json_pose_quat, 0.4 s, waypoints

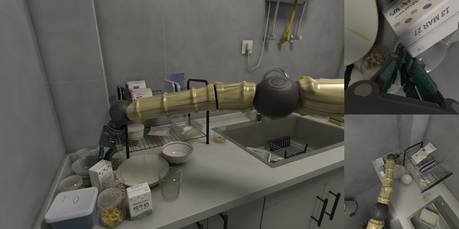R 1141 40 93, 44 19 -88, 53 74 42, 8. Camera 572 384 469, 52 -79 -31, -84 -54 -4
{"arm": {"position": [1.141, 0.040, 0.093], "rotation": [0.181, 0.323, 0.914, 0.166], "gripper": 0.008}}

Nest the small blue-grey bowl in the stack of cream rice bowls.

{"arm": {"position": [1.141, 0.041, 0.094], "rotation": [0.181, 0.323, 0.914, 0.167], "gripper": 0.024}}
